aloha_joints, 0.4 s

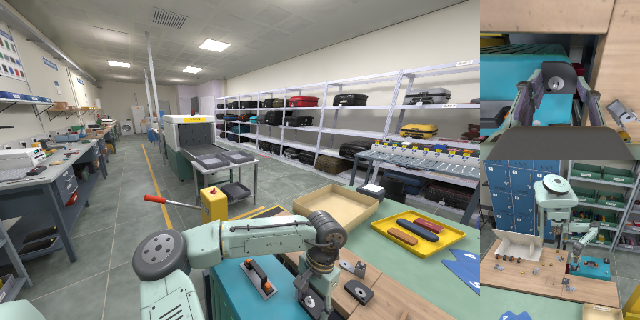R joints -76 99 81 124 -103 -93 -29, 607 90 19, 0 0 -100, -34 -94 0, 57. Torso joints 619. Base. Head 37 17. Camera 230 57 535, 76 58 -29, 61 -80 0
[-1.333, 1.733, 1.405, 2.159, -1.801, -1.615, -0.500, 0.47, 0.619, 0.000, 0.000, 0.000, 0.650, 0.293]

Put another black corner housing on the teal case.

[-1.333, 1.733, 1.406, 2.159, -1.800, -1.615, -0.500, 0.57, 0.619, 0.000, 0.000, 0.000, 0.650, 0.293]
